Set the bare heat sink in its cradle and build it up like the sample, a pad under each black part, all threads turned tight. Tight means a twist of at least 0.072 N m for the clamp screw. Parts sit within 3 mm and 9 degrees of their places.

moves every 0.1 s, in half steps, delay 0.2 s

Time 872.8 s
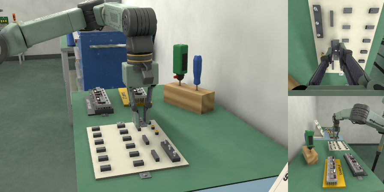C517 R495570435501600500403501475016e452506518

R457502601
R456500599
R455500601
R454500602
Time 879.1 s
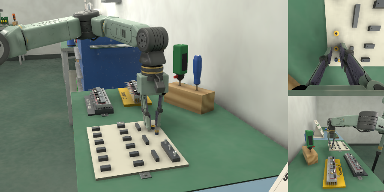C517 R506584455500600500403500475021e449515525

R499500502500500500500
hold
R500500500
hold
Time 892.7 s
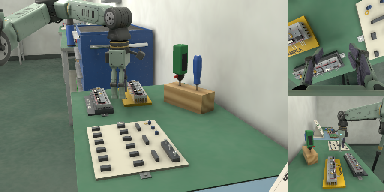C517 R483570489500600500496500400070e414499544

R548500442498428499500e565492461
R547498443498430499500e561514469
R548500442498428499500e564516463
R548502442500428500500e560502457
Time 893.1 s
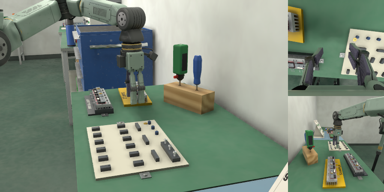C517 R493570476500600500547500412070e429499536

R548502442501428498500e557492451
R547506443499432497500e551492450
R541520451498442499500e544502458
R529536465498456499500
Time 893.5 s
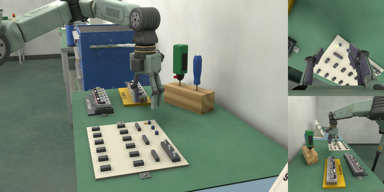C517 R504571464501600500585499448070e442499526

R515544481498474499500
R506542492
R503526499501498498500
hold
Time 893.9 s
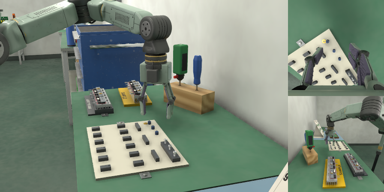C517 R509578457501600499596499473070e447502522

hold
hold
R497506501
R496514503
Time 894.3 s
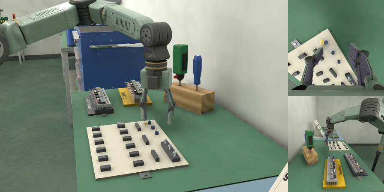C517 R509580457501600500596499474070e448502522

R497516501499500502500
R498516499
R500516500
R499514502
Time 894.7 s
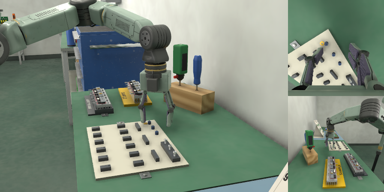C517 R509583457501600500596499474070e448504522

R501508507
R504502513500502500500
R503500515500508500500
R500500509500516500500
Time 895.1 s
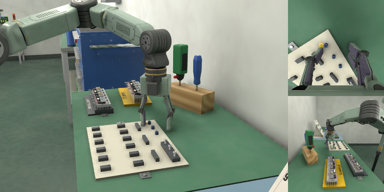C517 R509585458501600499596499473070e448505523

R496500500500524500500
R494500495500530500500
R493500496500532500500
R493500496500534500500
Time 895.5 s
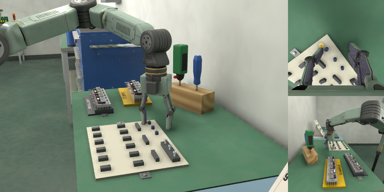C517 R509585460500600499592499460070e447506524

R491500495500536500500
R489500495500536500500
R489500495500534500500
R488500494500536500500
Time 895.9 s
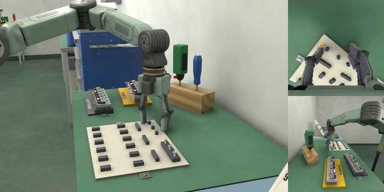C517 R507585459500600499579499438070e447506524

R487500495500536500500
R488500498500536500500
R487500495500536500500
R486500497500536500500
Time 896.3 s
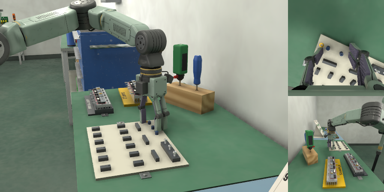C517 R504585458500600499559499420070e446507525

R488500498500536500500
R491500500500534500500
R499500502500526500500
R509500505500516500500
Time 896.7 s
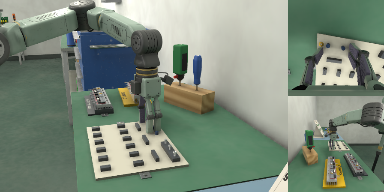C517 R502585457500600499535499406070e445508526

R515500506500508500500
R516500504
R514500503
R510500503
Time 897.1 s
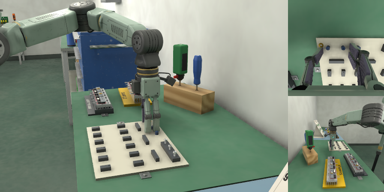C517 R504585458500600499525499403070e446509526

hold
hold
hold
R504500502
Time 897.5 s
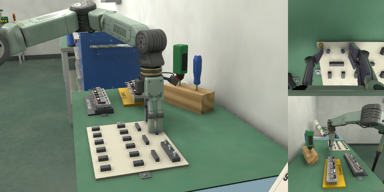C517 R505585458500600499525499403070e446509526

R508500502
R508500502
R506500501
hold
hold
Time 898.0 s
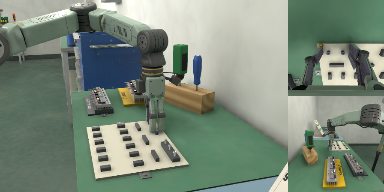C517 R507585459500600499525499403070e447509525

hold
R500480500499496502500
R501462503499486502460
R504464509499466506460
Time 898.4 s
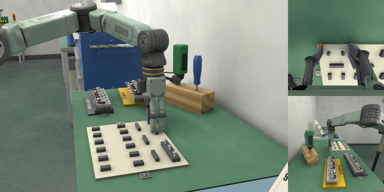C517 R507584459500600499526499403070e447508525

R504476513500448509460
R505490516501438512460
R505496516501436512460
R506500514503434513460
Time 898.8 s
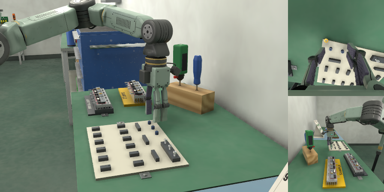C517 R508578461495600498557501418052e446505525

R504500513505436512500
R505500516507436513500
R505500516507434513500e505500494
R505500516507434513500
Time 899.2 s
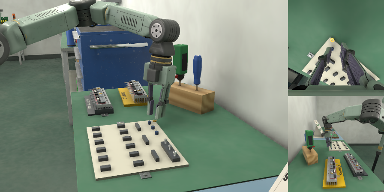C517 R509578465487599496588510454016e447503523

R503500515509436514500
R503500515511438514500
R504504513510444512500
R503508511509456509500
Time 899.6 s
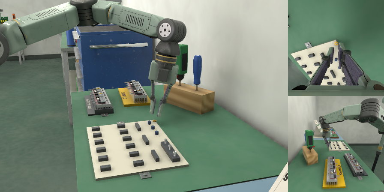C517 R509578468479598494598521501012e448503521

R503510508506470505500
R501506503504486502500
hold
hold
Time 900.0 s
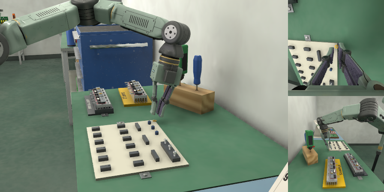C517 R510580470476597493594525525012e449502520

R496508498
R491514495
R491516495
R495516497
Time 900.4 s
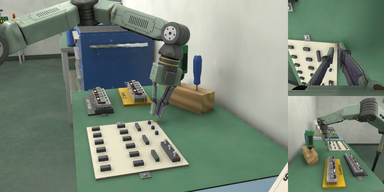C517 R509581469476597494594524525012e449503520

R498520499
R500522500
R500514500
hold
